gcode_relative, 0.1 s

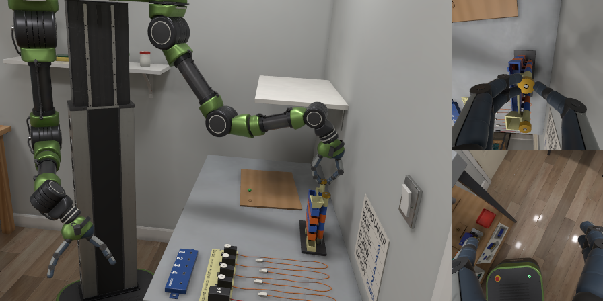R 488 -168 810, 50 0 -87, 0 -100 0, 126, tips 0 -88 137, 12 87 139, -12 87 139. L 534 647 1002, -3 -5 -100, 59 80 -6, 17, tips 0 17 144, 12 -17 145, -12 -17 146. Base. Camera 1577 -265 1556, -84 42 -33, 43 90 5

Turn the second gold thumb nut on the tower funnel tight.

T2 G91 G1 X0.0 Y0.0 Z0.0 A-0.1 B0.2 C1.0 S2.6
T2 M100 (thumb) 0.0 7.6 3.9
T2 M100 (index) 0.0 -5.7 2.7
T2 M100 (middle) 0.0 -5.8 2.1
